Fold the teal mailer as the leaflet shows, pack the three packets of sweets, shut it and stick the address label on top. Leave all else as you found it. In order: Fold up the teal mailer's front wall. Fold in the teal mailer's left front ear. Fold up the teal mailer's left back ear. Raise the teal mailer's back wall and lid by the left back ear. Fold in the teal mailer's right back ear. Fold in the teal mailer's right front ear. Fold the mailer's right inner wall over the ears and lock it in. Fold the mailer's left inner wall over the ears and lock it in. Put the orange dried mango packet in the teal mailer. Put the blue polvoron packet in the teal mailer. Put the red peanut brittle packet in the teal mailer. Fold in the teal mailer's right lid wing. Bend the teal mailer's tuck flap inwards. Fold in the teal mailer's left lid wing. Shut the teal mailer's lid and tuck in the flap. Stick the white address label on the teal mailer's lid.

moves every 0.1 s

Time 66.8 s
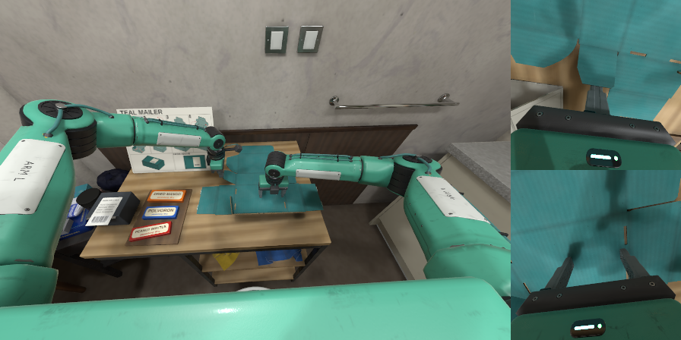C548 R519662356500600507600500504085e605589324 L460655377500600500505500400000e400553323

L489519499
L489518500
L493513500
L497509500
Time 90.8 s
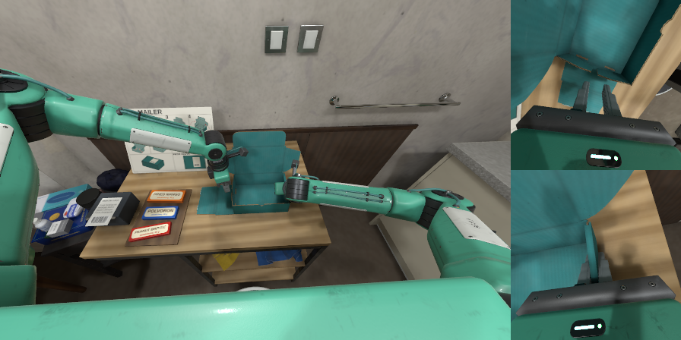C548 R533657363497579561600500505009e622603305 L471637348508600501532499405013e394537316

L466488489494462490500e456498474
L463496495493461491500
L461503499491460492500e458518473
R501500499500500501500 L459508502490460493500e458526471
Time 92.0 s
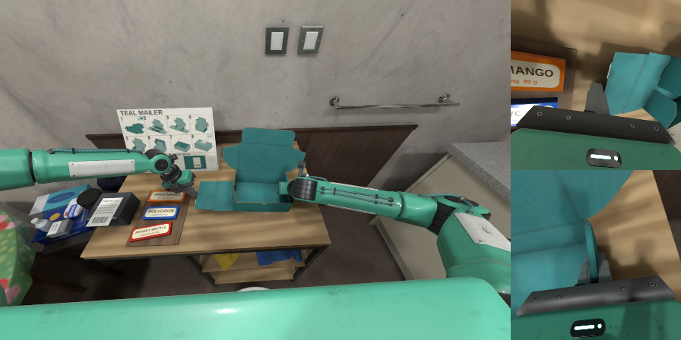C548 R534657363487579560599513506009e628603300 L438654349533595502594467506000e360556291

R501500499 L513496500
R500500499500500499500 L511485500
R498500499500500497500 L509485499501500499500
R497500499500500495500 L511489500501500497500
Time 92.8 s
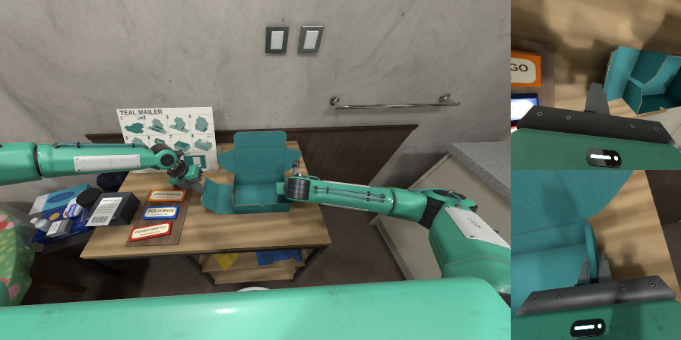C548 R534657363497579561600499505009e624602305 L447647350536593502593463506000e363554294

R498504499 L514497503504500497500
R498506499 L516501504504501494500
R498508499 L519508504502501490500
L515517505501500492500
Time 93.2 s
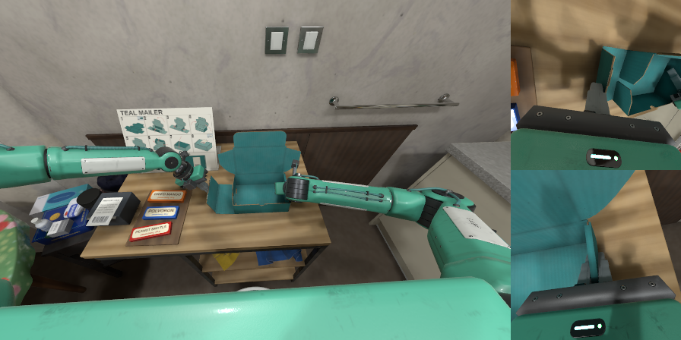C548 R534657364498580561600499505009e623603306 L453648352544590506590456504000e364557296

R498509499 L508524505
L506527504501500499500e510514510
L507524502502500500500
L507505501505500501500
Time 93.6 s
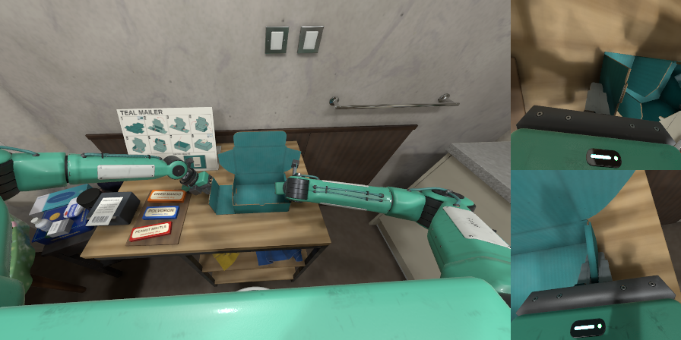C548 R534657364498580561600499505009e623602306 L456658354546588508588453503000e367563300

L509485500508500503500
L515472500510500506500
L522467501511499510500
L530470501511498514500
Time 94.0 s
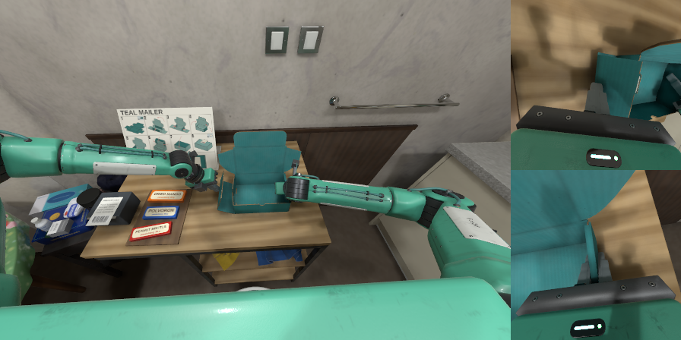C548 R534657364498580561600499505009e623602306 L462647354535591522593464498000e370554303

L535476501510496515500
L539483501510496516500e547483533
L537489501509496515500e554487533
L524494501505497509500
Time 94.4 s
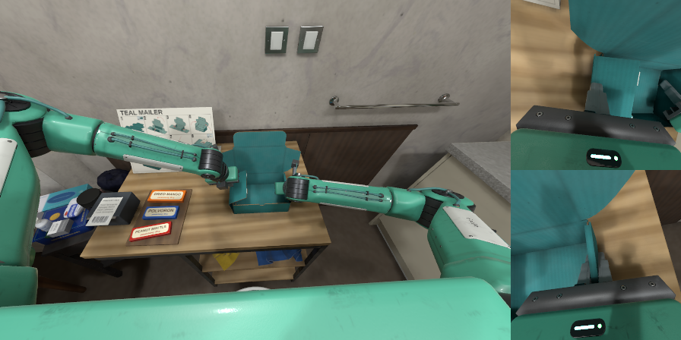C548 R534657364497580561600499505009e622603306 L477641355514592536599485500000e388546316

L508498500
L499500500500500501500
hold
hold
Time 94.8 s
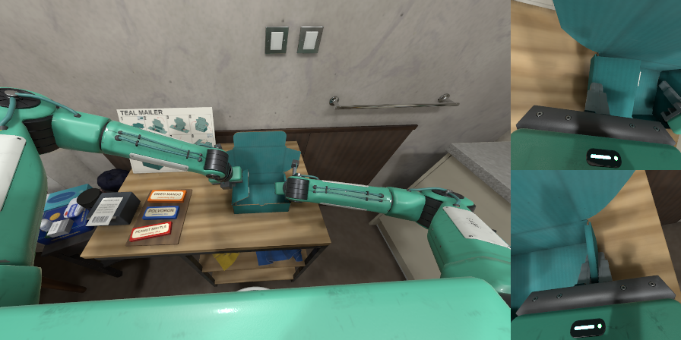C548 R534657364498580561600499505009e623603306 L478640355512592536599487501000e392545318

L497497502502498504500
L496494504503497507535
L499497505502496509500
L502503504501496508540
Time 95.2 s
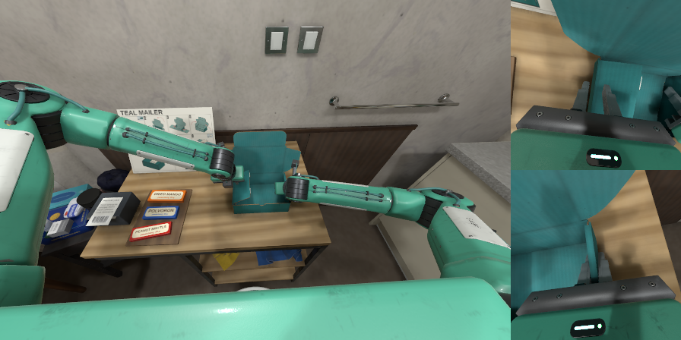C548 R534657364498580561600499505009e623603306 L478640357501592539600497505036e396543320

L504509503501498505530
L503513503502499502520
L502516504503500501500e509510505
L502518504503500501493e509511505
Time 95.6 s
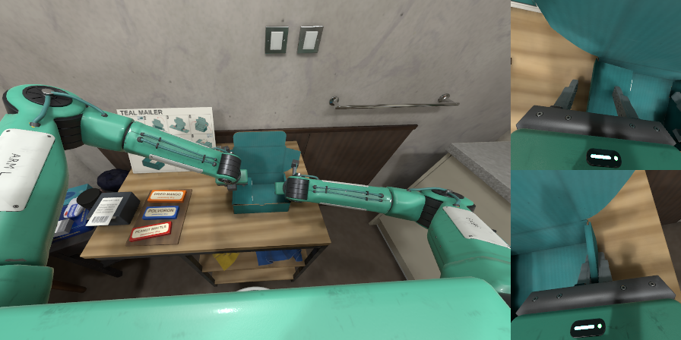C548 R534657364498580561600499505009e622602306 L479645358498591542600500506063e401546322

L500518504503500500500e507513504
L497517504504500500483
L499517503507500501500
L502517504509500501500
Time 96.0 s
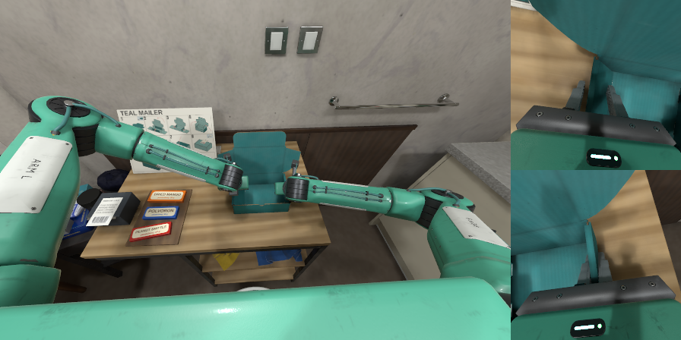C548 R534657364497580561600499505009e622603306 L480652359498587549600499506040e404552324

L501515505509500501500
L497511505509500501492
L496506503507500501500
L496503502504500500477
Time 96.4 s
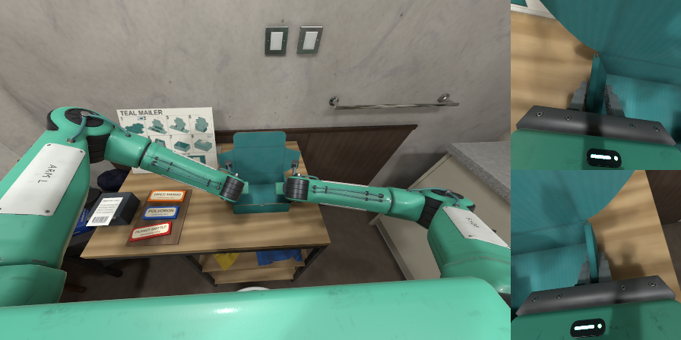C548 R534657364497580561600499505009e622603306 L479656361497582558600500506032e405558324

L496502501
L494505501e495509498
L497508500500500502500e498513499
L500510500501500501494e498515499
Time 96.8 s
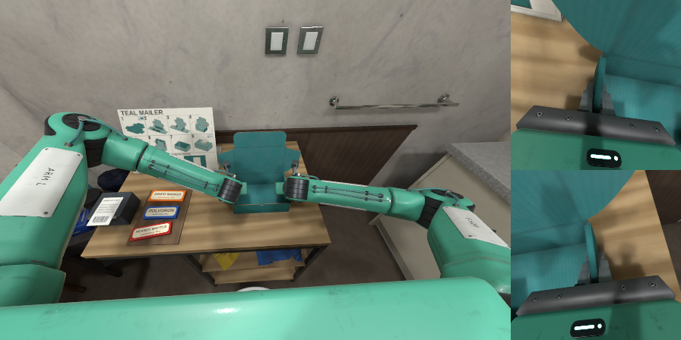C548 R534657364498580561600499505009e622603306 L478656362497580560600499506009e403560324

L500509500501500501495e499514499
Le501511500
hold
hold
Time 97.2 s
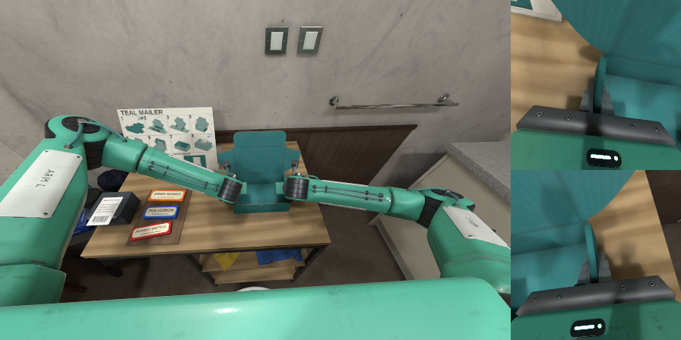C548 R534657365498580561600499505009e622603307 L478656362496580560600500506009e402562324

hold
hold
hold
R499511499501500501500 L501511500
R499514499502500501500 L500514500501500500500
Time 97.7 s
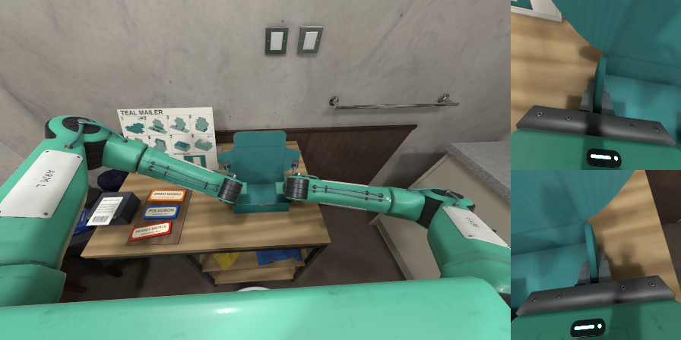C548 R534657365497580561600499505009e622603307 L478656362496580560600500506009e402562324

R499516499503500501500 L500516500502500500500
R499519499 L500517500
L500517500502500500500
hold
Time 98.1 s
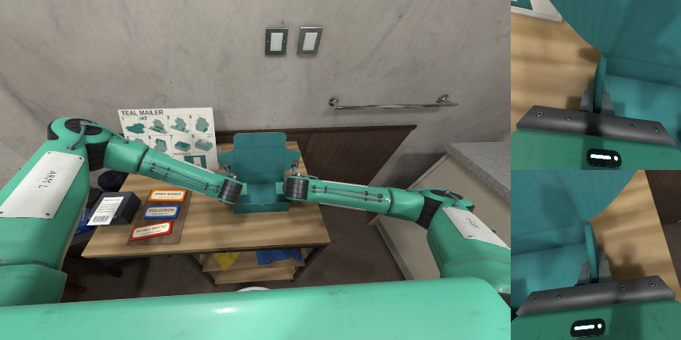C548 R534657366498579561600499505009e622603307 L478657363496579561600500506009e402563325

R500519499503500500500
hold
hold
hold
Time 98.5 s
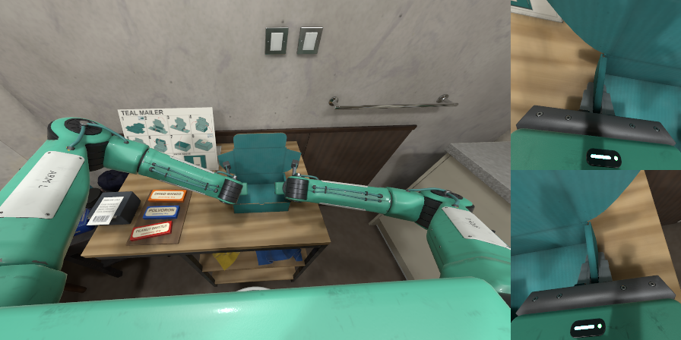C548 R534657365498579561600499505009e622603307 L478657363496579561600500506009e402563325

R500520499 L499517500
R501520499503500501510 L498518500502500500510
R501520499503500501507 L498518500502500500507
R501518499 L498516500
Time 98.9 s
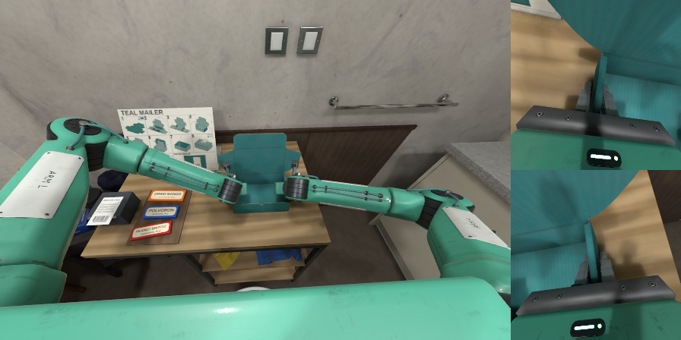C548 R534658365497580560600500505016e622603307 L478658362497581559600499506016e402563324

R501511500504500499500 L498509501
R501504500504500499512 L498502501504500501512e503501501
R500500501504500499500 L498499501504500501500
R500493500 L499493500
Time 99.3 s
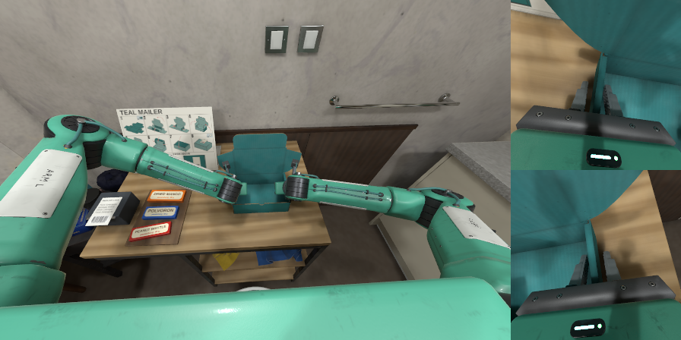C548 R534657363498581559600499505028e622603306 L477657361496581559600500506028e402562323

R500473497e503490503 L500472496503500500500
R501452492e507480505 L499450491e490468496
R510447489e513476501 L488446488e481463491
R519457490501499500500e520477493 L475457488500501500500e471468484
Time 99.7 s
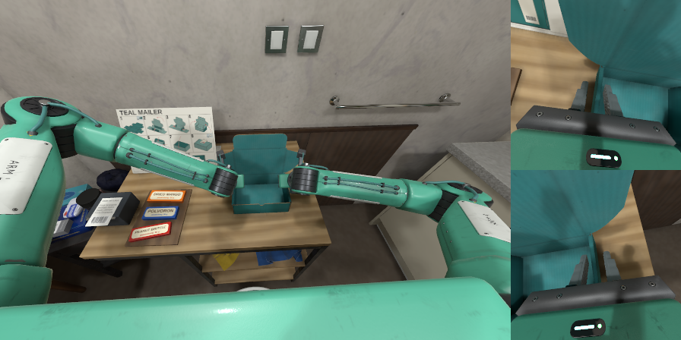C548 R537639360498579561600499506028e626596306 L474638357497579561600500505028e397550320

R527472496499495500500 L461474492498508503500e458473475
R530484500497489501472 L451488495495516506540e451475467
R527491502494476501500 L449497496491526509540e452473462
R522493502492465502500 L450500496488533511529e461468462
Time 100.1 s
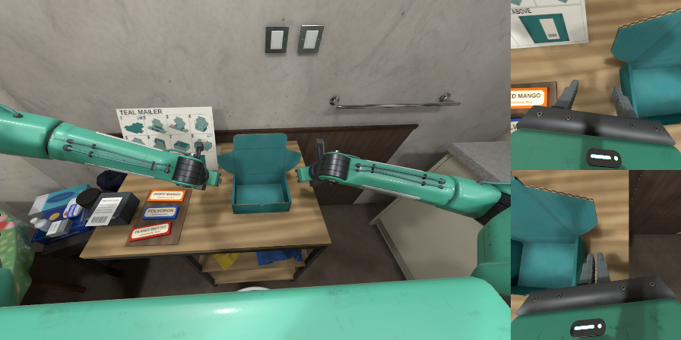C548 R548632360482583553595501531000e641584296 L454633355505585552596509475069e378538306

R517492503492461503500e525467475 L455502497488534511500e476467469
R514493504493462503500e515475485 L459503497489532510500e489468477
R511493507495465504500 L460504498490530510500
R509493509497468504500 L461505498490529510500e494485487
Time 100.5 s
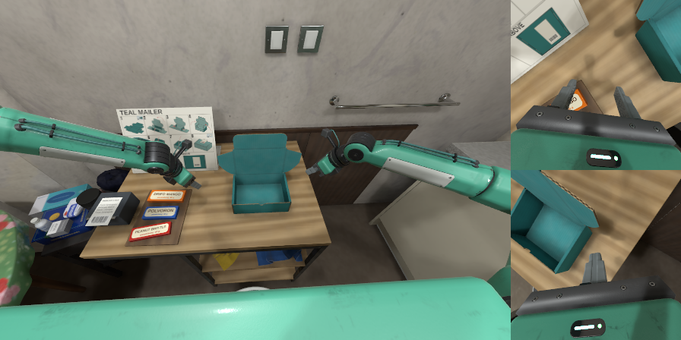C548 R554629363455585528565510575000e648573288 L436634354512593533572514433069e370525295

R506493509498471503500 L464506497491528509500e484508487
R503493513501472503500 L460510496490530510500e475527485
R499492519505474503500 L456515495489532511500e474539486
R494492529509473505500 L453518495488534511500e477545488
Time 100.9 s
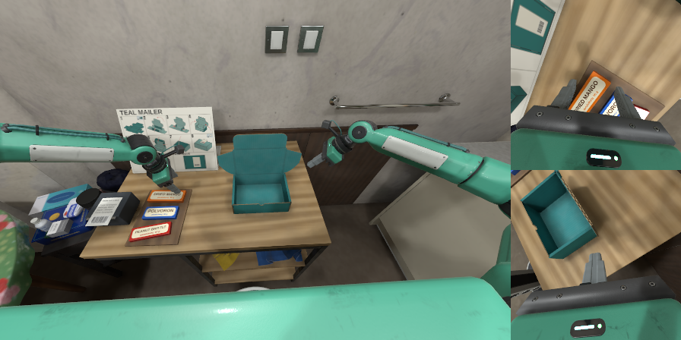C548 R555626370443582509529509595000e645574293 L419639352509599513533509406069e361534288

R489490543515470508500 L449520496488537512500e482545490
R479491542516473508500 L459517497490529510500e491533496
R466493528511482505500 L480508498495514505500
R468495513506490503500 L496500499
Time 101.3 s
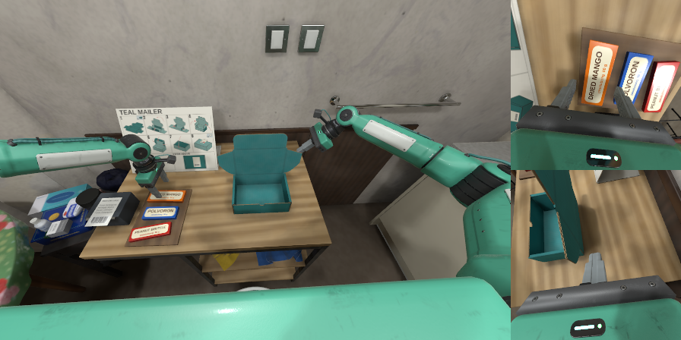C548 R544622385433575502495493600000e634579305 L405645351501600499500499400069e356547283

R484498503 L500498498501501501500
R498499499502500500500 L501499498
hold
R500500499
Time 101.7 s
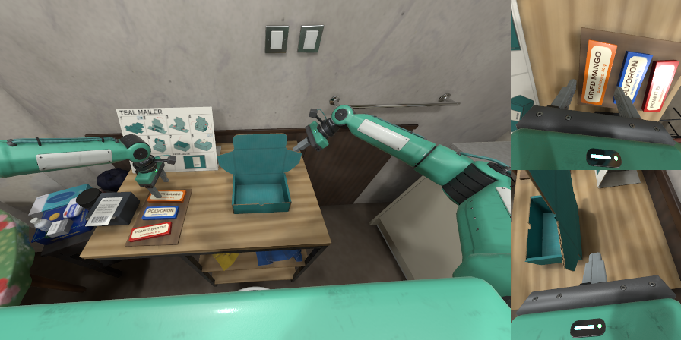C548 R542622386433574502494491599000e631580308 L405645351500600500499500400069e355547284

hold
hold
R501499497
R501499497
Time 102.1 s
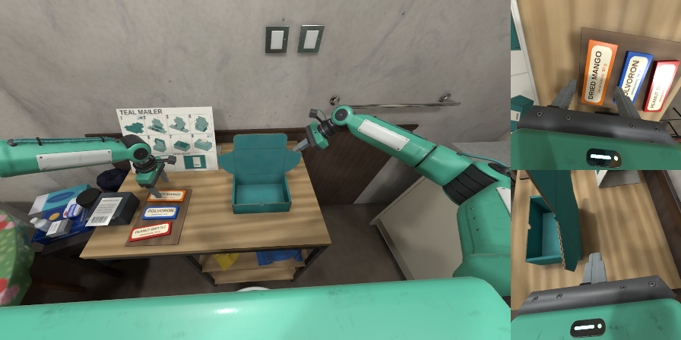C548 R542622385433574502494491599000e631580308 L405645351500600500499500400069e356547284

hold
hold
L500511499e501513504
L499522498e500520503
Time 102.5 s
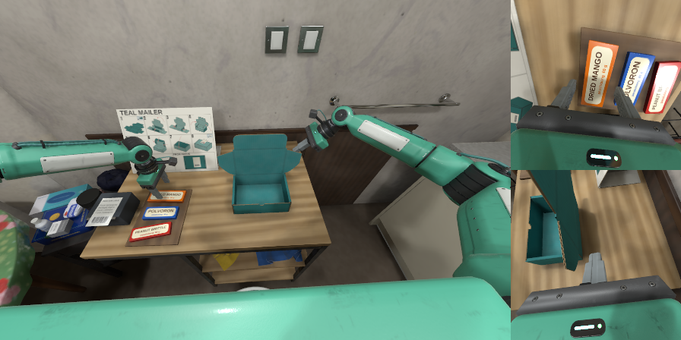C548 R542623385433574503494491599000e631581308 L405649351500600500499500400069e355549284

L499525497e502519505
L499521499e504513507
L500517500
L500516498
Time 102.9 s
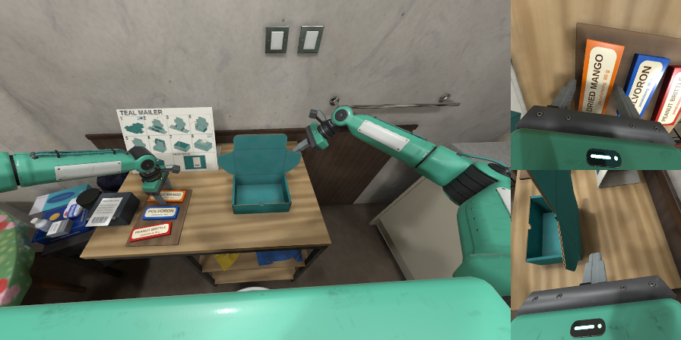C548 R542623385433574503494491599000e631581308 L405658351500600500499500400069e356555286

L501509498
L500502499500500500460
L500499499500500500460
L500499499500500500460
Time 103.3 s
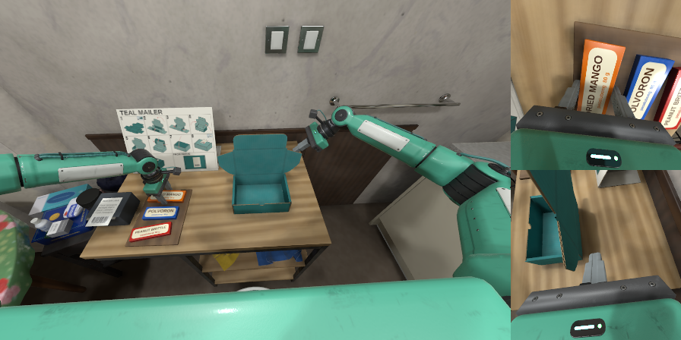C548 R542623385433574503494491599000e631581308 L405659351500600500499500400055e357556286

L500499499500500500490
L500499499500500500490
L500499499500500500490
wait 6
L501499498
hold
hold
hold
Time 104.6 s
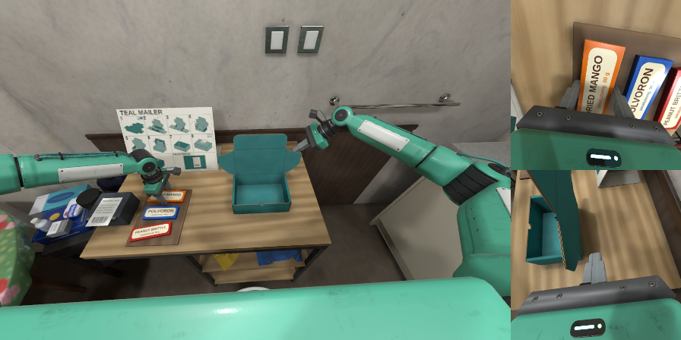C548 R542623385433574503494491599000e631581308 L405659351500600500499500400055e357556286

L500478499
L502459499
L511454498500499500500e498480495
L522460496
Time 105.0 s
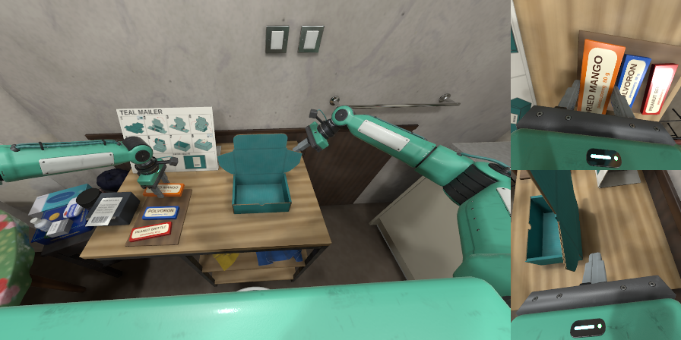C548 R542622385433574503494491599000e632580308 L408644350500600500500500400055e355550283

L540471494500498500500
L556480493500497500500
L565487492500497500500e529489535
L568490492500497500500
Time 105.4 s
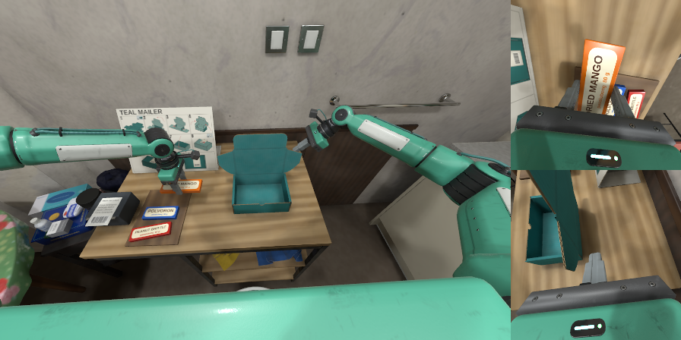C548 R542622385433574502494491599000e631580308 L429636348500600500504500400055e362545293

L568493494
L568497497500499500500e544499540
L566499501e547500538
L566500502e552502536
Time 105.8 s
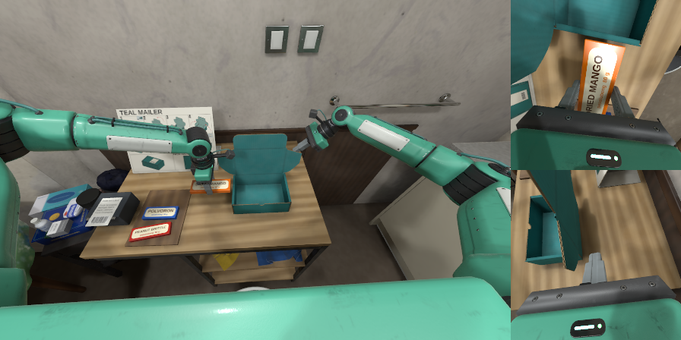C548 R542623385433574502494491599000e631581308 L461635347499600500506500400055e380544309

L566500502e552504532
L565500502e553506528
L565500503e557506525
L563501502e555506520
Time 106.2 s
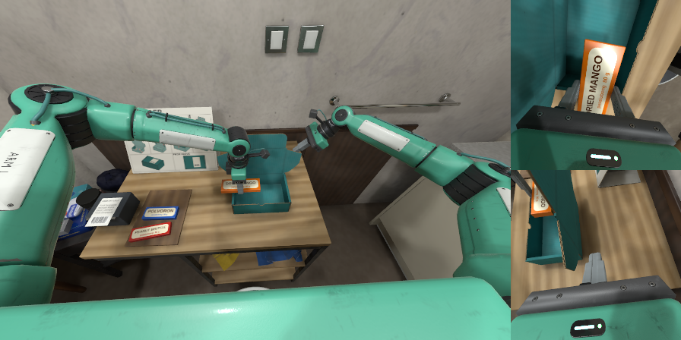C548 R542623385433574503494491599000e631581308 L490636349499600499506499400055e404546322

L556504502501500499500e549510515
L544511502e542515511
L526525501e529519507
L510536500
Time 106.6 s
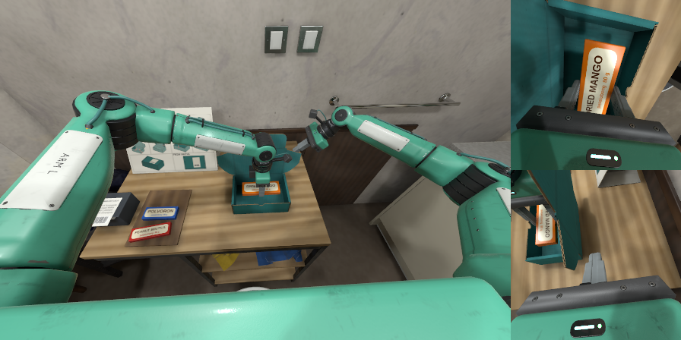C548 R542623385433574503494491599000e630581308 L506642350500600500506500400055e422551328

L500540499
L499536499
L499528499
L499519499
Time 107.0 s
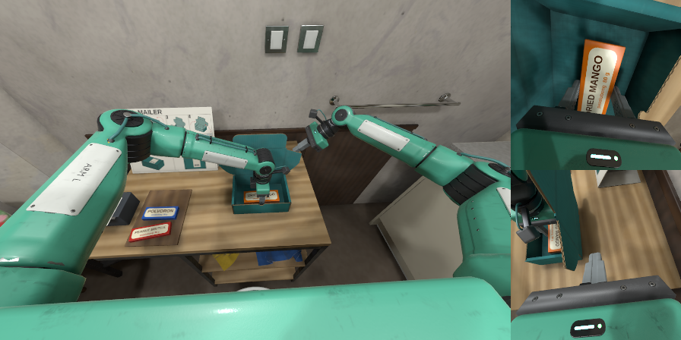C548 R542623385433574503494491599000e631580308 L507659350500600500506500400055e425561328

L498508499
L498502499500500500515
Le502500500
hold
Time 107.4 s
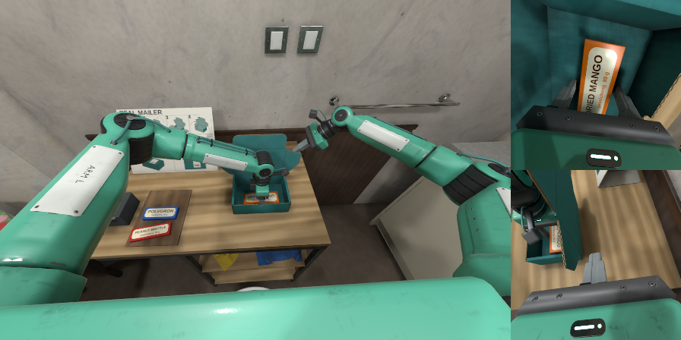C548 R542623385433574503494491599000e631581308 L506661350500600500506500400070e426564328

hold
hold
hold
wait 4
L498499499
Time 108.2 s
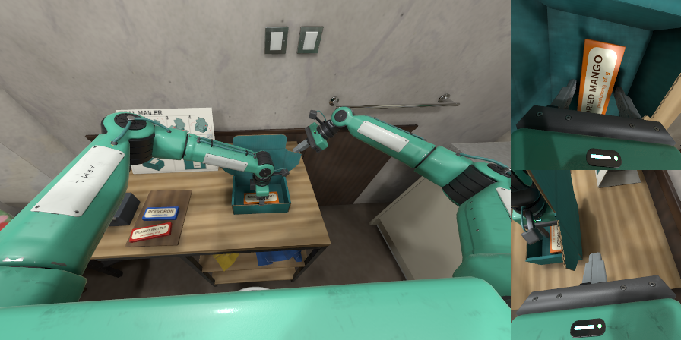C548 R542624385433574502494491599000e631581308 L506661350500600500506500400070e426563328

hold
L499499499
hold
L500487499
Re498501503 L499464499e495479500
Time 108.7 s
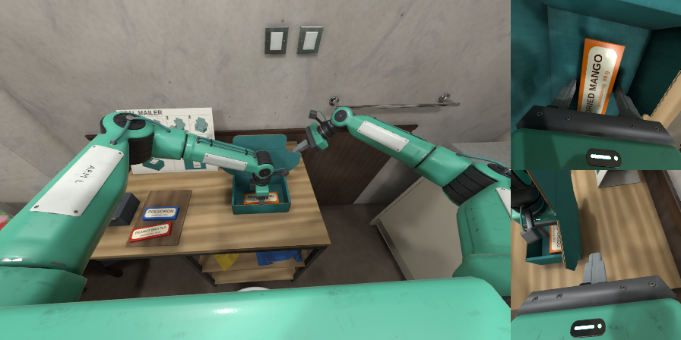C548 R542624385433574502494491599000e631581307 L506659350500600500506500400070e425562328

L497449499e491470499
L494445498e487470497
L479458498500500500494e476475494
L455478497e457484489
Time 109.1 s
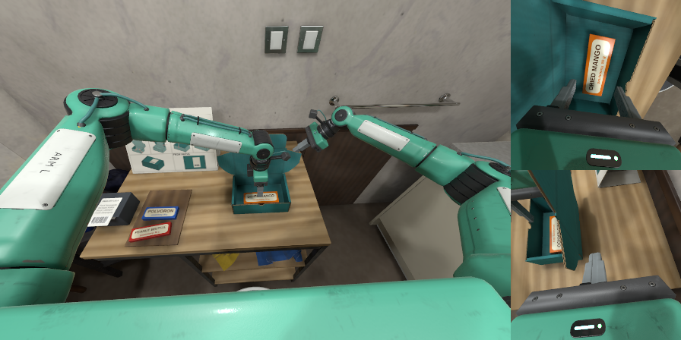C548 R542623385433574502494491599000e631580308 L502638350500600500506500400064e418548327

L436491497e445490484
L428498495e440496479
L427498495e440497474
L427498495e441497469
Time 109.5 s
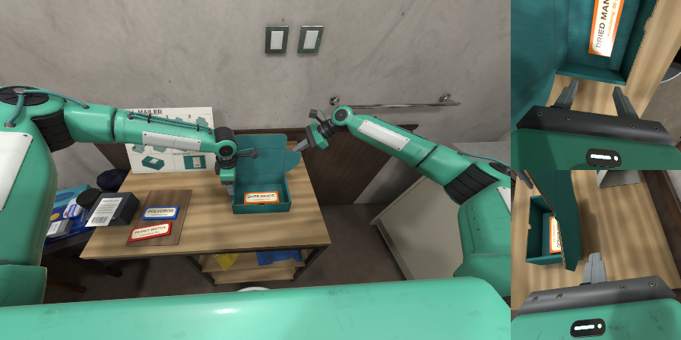C548 R542623385433574502494491599000e631580308 L474635348500600501506501400064e393545317

L427499494e444498465
L429500494e447501462
L431503491e453503461
L435506486e458504460
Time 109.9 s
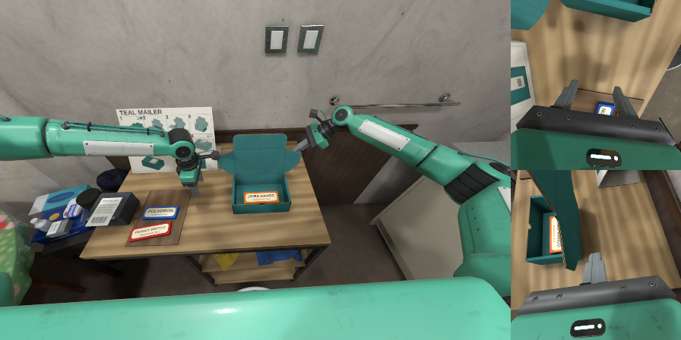C548 R542622385433574503494491599000e631580308 L443636345500600500506500400064e369544300

L439510481500501500500e461508458
L442514477e465510457
L443516475e467514454
L445516474499501501500e469520452
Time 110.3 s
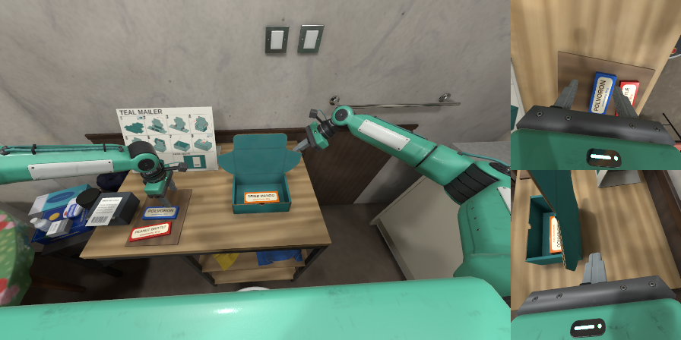C548 R542622385433574502494491599000e631580308 L417641336501600501505501400064e353548279

L458512479e478516462
L479505490e492508484
hold
hold
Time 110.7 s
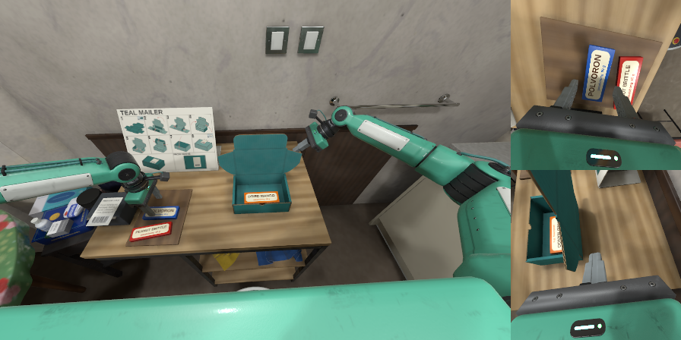C548 R542623386433574503494491599000e632580308 L406645332500600500504500400064e347553269

hold
hold
L500499498
L501499498
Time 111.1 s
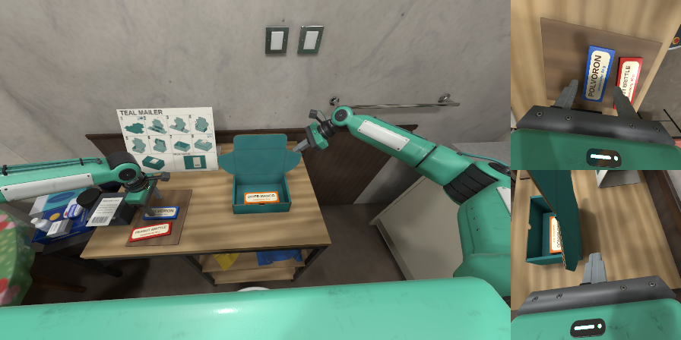C548 R542623386433574503494491599000e631580308 L406645331500600500504500400064e347553269

hold
hold
hold
L500511498
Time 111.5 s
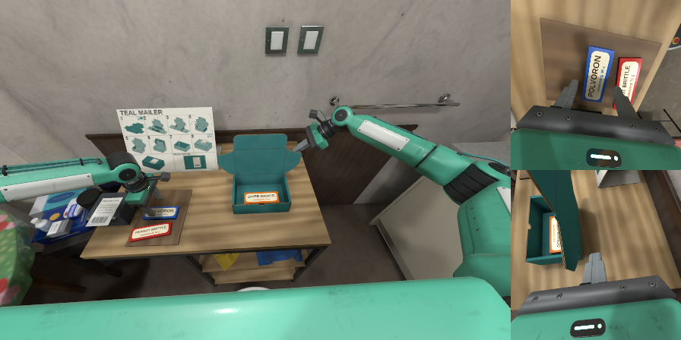C548 R542623386433574503494491599000e631580308 L406645331500600500504500400064e347553269

L500522498
L499524499
L499521499501500500500
L500518499
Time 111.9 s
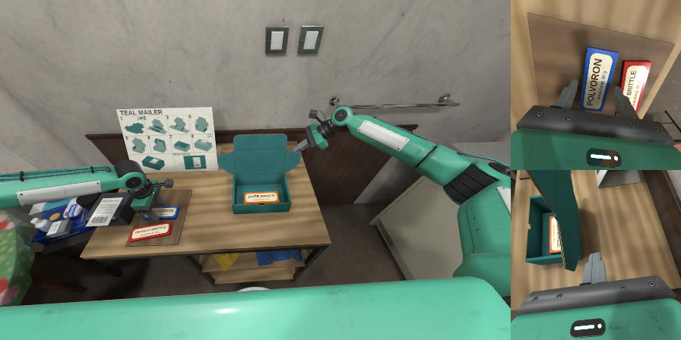C548 R542623386433574502494491599000e631580308 L406655331500600500504500400064e348557271

L500515499
L500509499
L500502499500500500460
L501499499500500500460
